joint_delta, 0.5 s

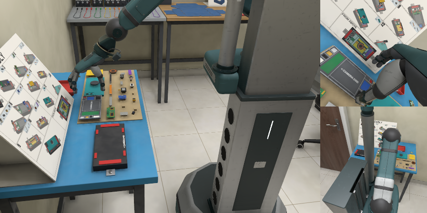R joints -96 43 89 11 0, -23 657 69, 0 0 -100, -10 99 0, 82, tips 15 -2 125, 21 95 126, 4 95 125. Torso joints 600. Base. Camera -921 494 542, 85 -9 -53, -10 -100 3

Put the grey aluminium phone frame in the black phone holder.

R499501500500501500t500500500i500500500m500500500 B426502462
